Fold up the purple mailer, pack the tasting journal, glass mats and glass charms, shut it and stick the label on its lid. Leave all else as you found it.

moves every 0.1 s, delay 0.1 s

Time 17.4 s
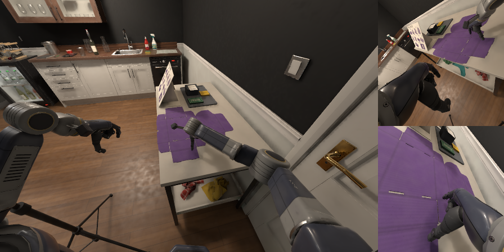C542 R512643377500600500528500596072t515488623i515606624m506544574r490540567l479539560e567594301 L427599337502600501461502408036t516489615i515419613m506457574r490460566l479461560e384596260 E503540

L528517521503518499500t499497498i500503498l500500499e510506519
L528517521502518499500t500501501i500501499
R501499499500501500500 L528517520502517499500t500498499i500501500r500500499
L529517520502517498500t500495498i500504499m500500497r500500497l500500498
L528517521502517498500t500492498i501508499l501500497
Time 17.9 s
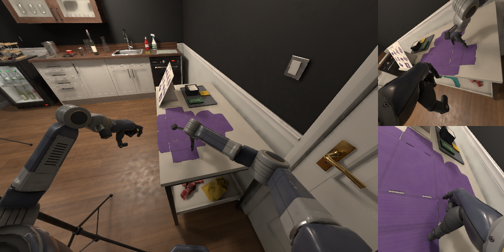C542 R512643377500600500529500596072t515488623i515606624m506544574r490540567l479539560e566594301 L444610350506600503431506428030t515484609i516422610m506457574r490460565l479461559e390600272 E503540

L528517521503518499500t500502499i500499499m500500499r500500499l501500500
L528517520503518499500m500500502r500500502l500500502
L529517520502517499500l500500502
L528517520502517499500i500498500
L520512514502512499500e513495519
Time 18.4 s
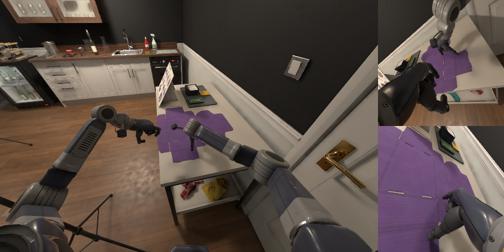C542 R512643377500600500529500596072t515488623i515606624m506544574r490540567l479539560e566594301 L458619360509600504412510453032t515486608i516421609m506457574r490460566l479461559e400600285 E503540

Le504496508
hold
hold
L500499499500500500500
hold
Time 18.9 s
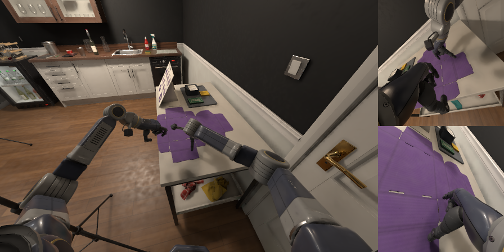C542 R512643377500600500529500596072t515488623i515606624m506544574r490540567l479539560e566594301 L461621363510599504409511459032t515486608i516421609m506457574r490460566l479461559e401599287 E503540

R501500500
hold
R501500499
hold
L501499499
hold
R500501499
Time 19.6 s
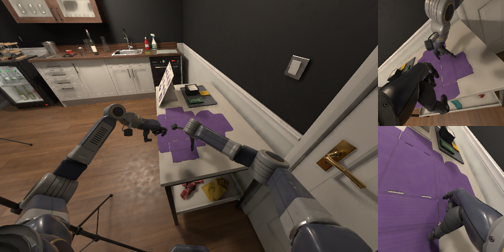C542 R512643377500600500529500596072t515488623i515606624m506544574r490540567l479539560e566594301 L461622363510599504409511459032t515486608i516421609m506457574r490460566l479461559e401599287 E503540

R500505499
R500509499
R500510499
R500509499
R501508499
